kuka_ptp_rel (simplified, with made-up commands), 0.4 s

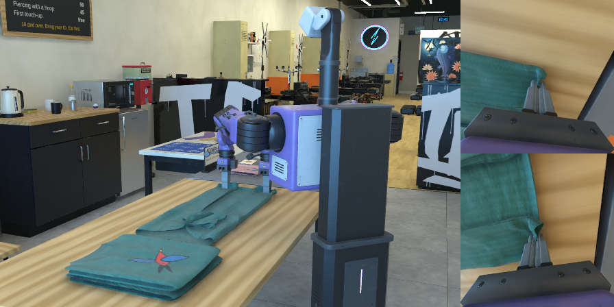R joints 95 13 66 78 80 80 -8, 520 -12 816, -3 3 -100, 72 -69 -5, 4. L joints 96 -3 33 35 -13 -82 -87, 652 122 816, -3 4 -100, 73 -68 -5, 4. Torso joints 711. Base. Camera -1338 846 1346, 92 -34 -18, -35 -94 0

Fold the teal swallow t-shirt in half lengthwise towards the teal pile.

R: PTP_REL {A1 0.71, A2 0.24, A3 0.39, A4 0.52, A5 0.49, A6 0.67, A7 -0.69}
R: GRIP(4.0)
L: PTP_REL {A1 -0.94, A2 4.83, A3 13.33, A4 3.47, A5 -13.59, A6 -2.75, A7 4.93}
L: GRIP(3.9)
